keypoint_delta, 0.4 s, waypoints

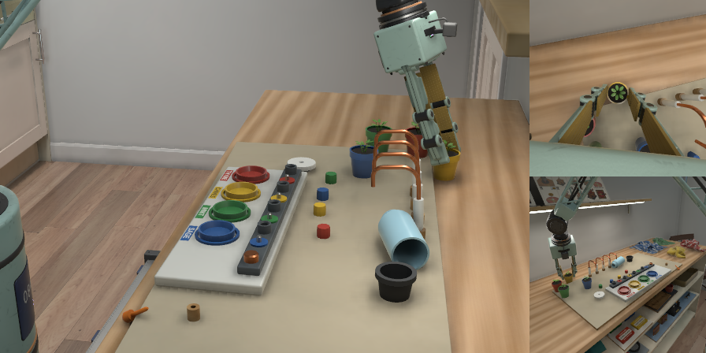R 327 489 1366, 32 93 -19, -52 0 -86, 51. Base. Camera 1412, 0 37 93, 100 1 0

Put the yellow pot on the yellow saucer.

R493444500499500485495501502 B500500500
